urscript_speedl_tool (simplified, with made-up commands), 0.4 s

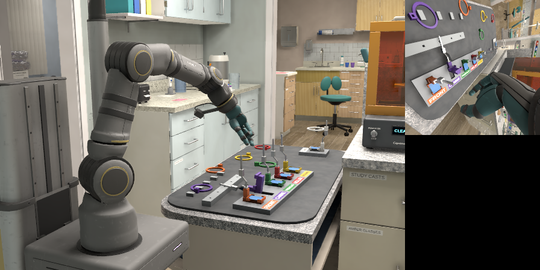R 131 277 1283, 39 80 -44, 48 23 85, 15, tips 12 20 105, 13 58 105, 6 36 62. Base. Camera 481, 0 19 98, 100 1 0

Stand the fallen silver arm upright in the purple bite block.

speedl(in_tool([0.156, 0.157, -0.097, -0.29, -0.28, 0.25]), a=5)
rq_move(209)
set_thumb([0.000, 0.000, 0.000])
set_index([0.000, 0.000, 0.000])
set_middle([0.000, 0.000, 0.000])
set_base([0.000, 0.000, 0.000])
